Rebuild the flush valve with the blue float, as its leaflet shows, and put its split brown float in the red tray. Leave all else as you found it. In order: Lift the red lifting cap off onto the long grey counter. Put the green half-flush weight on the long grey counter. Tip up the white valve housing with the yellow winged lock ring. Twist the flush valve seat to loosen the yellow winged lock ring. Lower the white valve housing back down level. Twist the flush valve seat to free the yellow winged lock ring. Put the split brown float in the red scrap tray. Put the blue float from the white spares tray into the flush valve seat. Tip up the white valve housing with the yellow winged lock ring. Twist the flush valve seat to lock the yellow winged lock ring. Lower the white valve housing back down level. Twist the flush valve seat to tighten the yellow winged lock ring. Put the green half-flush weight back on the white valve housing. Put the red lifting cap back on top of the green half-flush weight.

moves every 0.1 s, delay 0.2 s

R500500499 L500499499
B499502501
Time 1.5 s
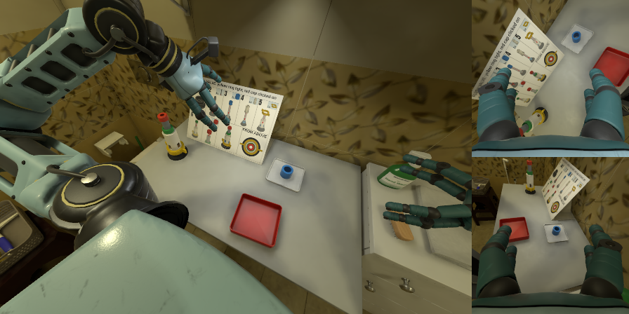C551 R590572290436541564564483575112t519434631i519566631m481566631r481434631e610585188 L490553341548579538517534407112t519566631i519434631m481434631r481566631e399545300 E541550

B496508504
L498500499 B491517508
R496498500 B486526512
B482534517
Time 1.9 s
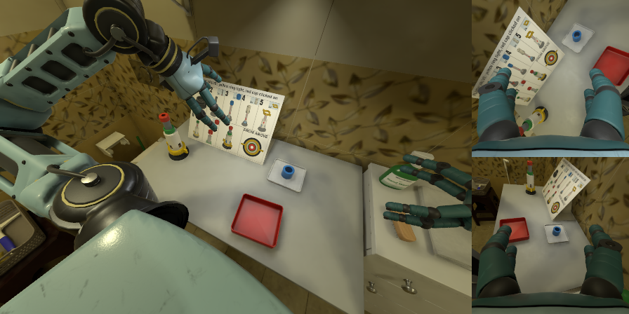C551 R590573290435541564564483575112t519434631i519566631m481566631r481434631e608585189 L490553341548579538517534407112t519566631i519434631m481434631r481566631e397545301 E540550

B478541520
B474548523
B471553526
B469558529
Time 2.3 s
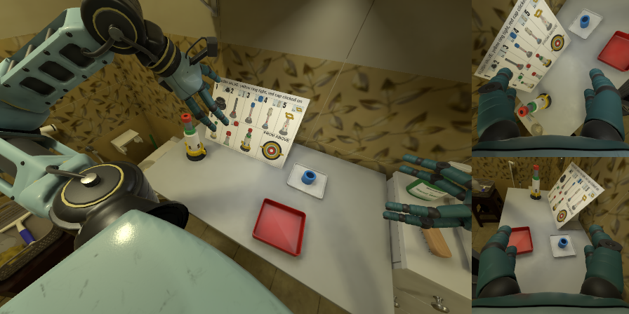C551 R590572290436541564564483575112t519434631i519566631m481566631r481434631e609585188 L490553341548579538517534407112t519566631i519434631m481434631r481566631e398545300 E541550

B467561530
B465563531
B464564532
B465565532
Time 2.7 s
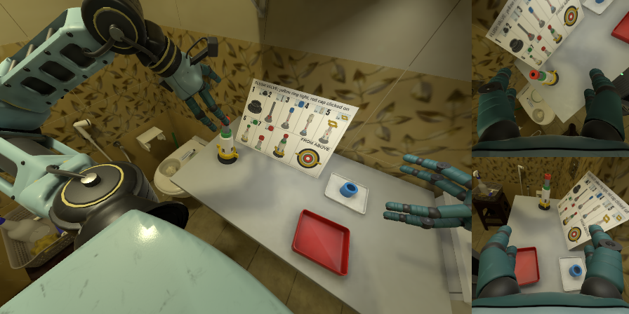C551 R590572290436542564564483575112t519434631i519566631m481566631r481434631e610585188 L490553340548579538517534407112t519566631i519434631m481434631r481566631e398545300 E541550

B466564531
R500500499 B467561530
B469557528
B471552526
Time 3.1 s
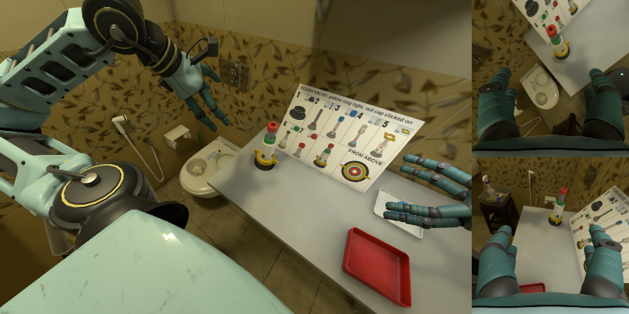C551 R590572290436542564564483575112t519434631i519566631m481566631r481434631e610585188 L490553341549579538517533407112t519566631i519434631m481434631r481566631e399545300 E541550

B475546523
B478540520
B483533516
B487525512
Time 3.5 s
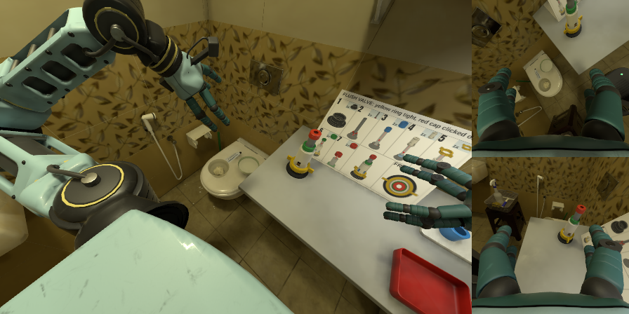C551 R590572290436542564564483575112t519434631i519566631m481566631r481434631e611585188 L491553341549579538517534407112t519566631i519434631m481434631r481566631e400545300 E541550

B492516508
L503499498
hold
hold
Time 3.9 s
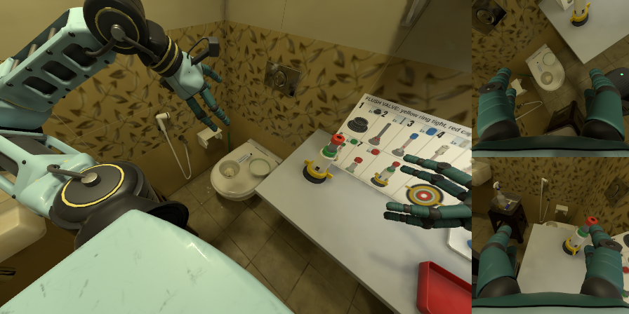C551 R591572290436542564564483575112t519434631i519566631m481566631r481434631e611585188 L491553340549579538517533407112t519566631i519434631m481434631r481566631e400544300 E541550

hold
hold
hold
hold
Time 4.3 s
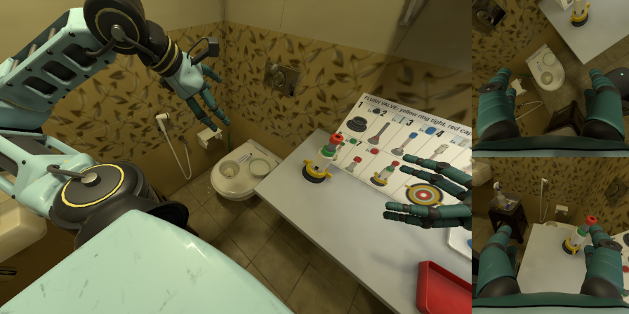C551 R590572290436541564564483575112t519434631i519566631m481566631r481434631e610585188 L490553341548579538517534407112t519566631i519434631m481434631r481566631e398545300 E541550

hold
hold
R500501499 L500501499
R499507499e500507500 L499507499e500507500
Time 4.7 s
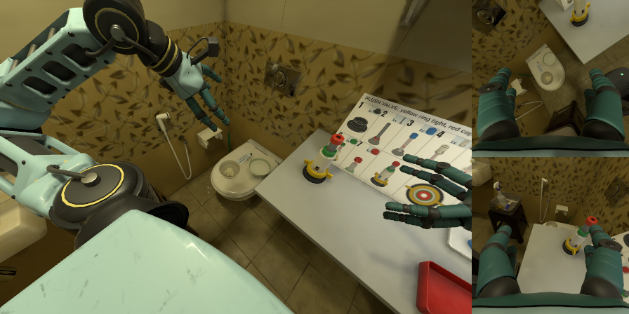C551 R590572290436542564564483575112t519434631i519566631m481566631r481434631e610585188 L490553341548579538517534407112t519566631i519434631m481434631r481566631e399545300 E541550

R499516499e500516500 L499516499e500516500
R499526499e500525500 L499526499e500524499
R500533499e499531499 L500533499e499529497
R500535499e499533499 L500535499e499531497
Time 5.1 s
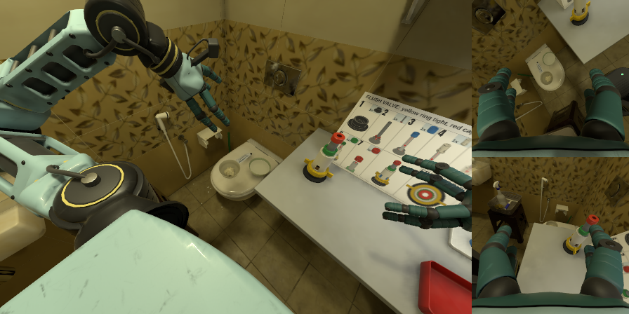C551 R590573290436542564564483575112t519434631i519566631m481566631r481434631e610585188 L491554341548579538517534407112t519566631i519434631m481434631r481566631e399545300 E541550

R500534499e499533499 L499534498e499532498
R499531498e500531500 L499532498e500531499
R499528499e500530501 L499528498e501531502
R499522499e501527502 L500522499e503529506
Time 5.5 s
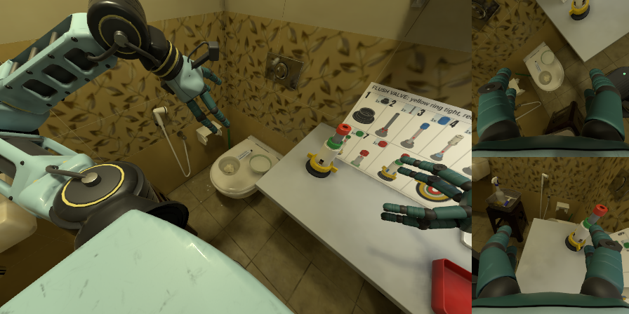C551 R590574290436541564564483575112t519434631i519566631m481566631r481434631e610586188 L490555341548579538517534407112t519566631i519434631m481434631r481566631e398544299 E541550

R500513499
hold
hold
hold
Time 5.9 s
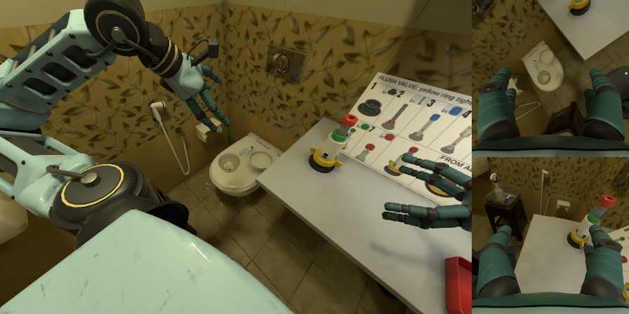C551 R590572290436542564564483575112t519434631i519566631m481566631r481434631e610585188 L490553341548579538517534407112t519566631i519434631m481434631r481566631e399545300 E541550

hold
hold
hold
E489498
E464494
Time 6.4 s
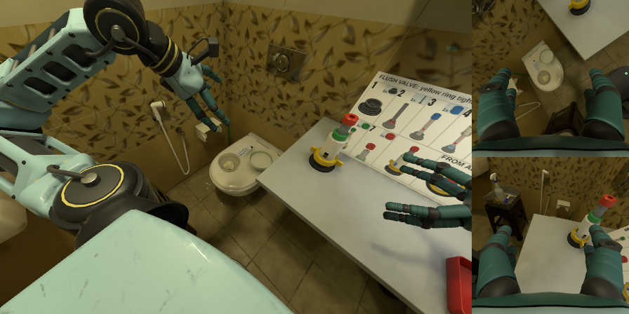C551 R590573290436542564564483575112t519434631i519566631m481566631r481434631e610585188 L491553341548579538517534407112t519566631i519434631m481434631r481566631e399545300 E541550

E430489
E397484
E373480
E363478
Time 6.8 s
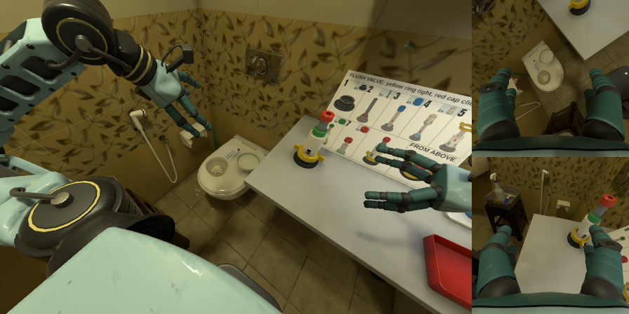C549 R575573307423542549546483587112t519434631i519566631m481566631r481434631e616586212 L467554335539579547537534413112t519566631i519434631m481434631r481566631e386545275 E528548

E369479
E390482
E425488
hold
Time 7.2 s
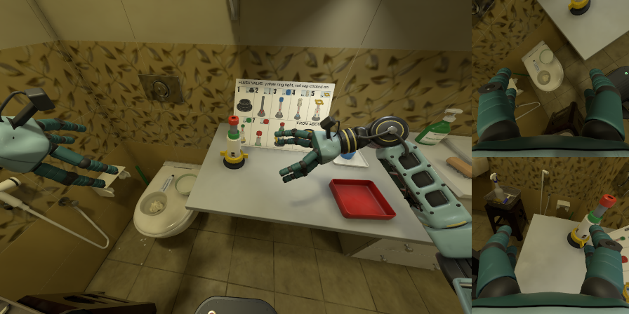C544 R524575332409542502494483598112t519434631i519566631m481566631r481434631e609588273 L417556300509579561577534445112t519566631i519434631m481434631r481566631e379547207 E497543

hold
hold
hold
hold
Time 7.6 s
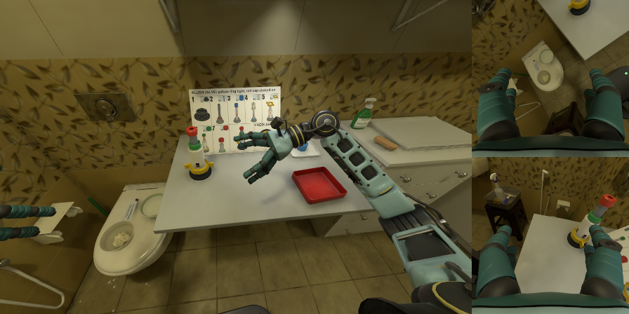C542 R509576334410542489480483597112t519434631i519566631m481566631r481434631e602588287 L408556287500579561584534456112t519566631i519434631m481434631r481566631e383548190 E489541

hold
R499500500500501501500t500501500i500499500m500499500r500501500 L502500500t500499500i500501500m500501500r500499500
R493502506499505503500t500512500i500488500m500488500r500512500 L509501509500499498500t500488500i500512500m500512500r500488500
R485505513498511507500 L518503521500498496500
R476509522496517511500t500511500i500489500m500489500r500511500 L529506537501497494500t500489500i500511500m500511500r500489500
R470512529495523514500t500510499i500490499m500490499r500510499 L538508549501496492500t500489500i500511500m500511500r500489500
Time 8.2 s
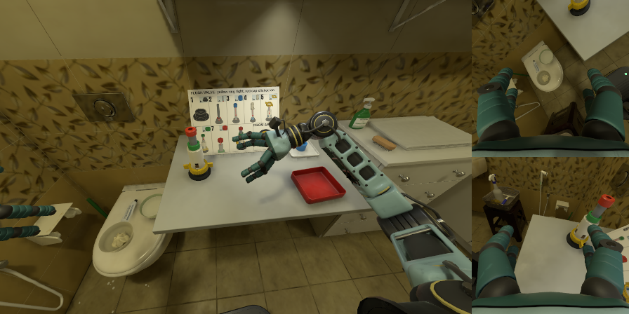C542 R507576336408539492484483597098t519443632i519558632m481558632r481442632e601589287 L410556289501579561584532457099t519557631i519442632m481442632r481558632e382547194 E489541

R466514533494526516500t500502500i500498500m500498500r500502500 L544509556501495491500t500489500i500511500m500511500r500489500
R464514534494528517500t500511501i500483501m500483501r500517501 L548509559502494490500t500489500i500511500m500511500r500489500
R464513533494528517500t500504500i500496500m500496500r500504500 L549509560502494490500t500491500i500511500m500511500r500489500
R465512532495527517500 L550510561502494490500t500496500i500504500m500504500r500496500
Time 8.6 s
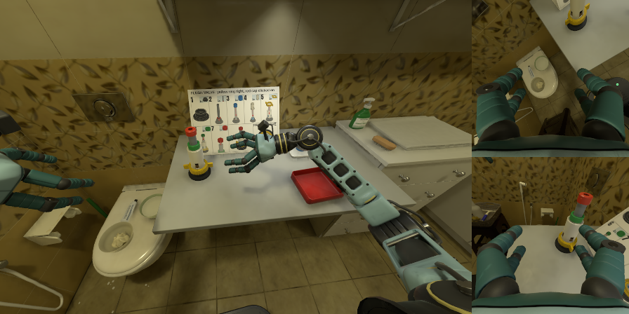C542 R498580346404526513510489599082t519451632i519549632m481549632r481451632e597595285 L422559305505579561589525461074t519544631i519454631m481454631r481546631e375552220 E489541

R470509526496523515500t500505499i500493499m500493499r500507499 L550510560502494490500t500496500i500504500m500504500r500496500e521515584
R477507520497518512500t500499499i500501499m500501499r500499499 L550510561502494490500i500504500m500504500r500496500
R485504512498512508500t500498500 L550510560502494490500t500490499i500515499m500515499r500485499
R492502507t500497500 L550510560502495490500t500496499i500505499m500505499r500495499
